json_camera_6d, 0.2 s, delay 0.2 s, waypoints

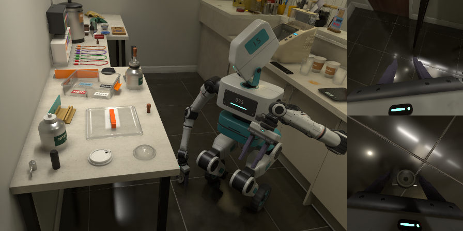R 61 494 2135, -1 85 53, -56 -44 70, 104. L 323 202 1220, -45 88 15, -63 -43 65, 56. Base. Camera 1521, 7 -86 -50
{"right": {"position": [0.061, 0.494, 2.135], "rotation": [-0.828, 0.291, -0.480, -0.561, -0.444, 0.699], "gripper": 0.104}, "left": {"position": [0.323, 0.202, 1.220], "rotation": [-0.635, -0.193, -0.748, -0.630, -0.431, 0.646], "gripper": 0.056}, "base": [0.000, 0.000, 0.000]}

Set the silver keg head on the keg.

{"right": {"position": [0.057, 0.491, 2.133], "rotation": [-0.827, 0.291, -0.482, -0.562, -0.445, 0.697], "gripper": 0.064}, "left": {"position": [0.323, 0.202, 1.220], "rotation": [-0.635, -0.193, -0.748, -0.630, -0.431, 0.646], "gripper": 0.056}, "base": [0.001, 0.000, 0.000]}
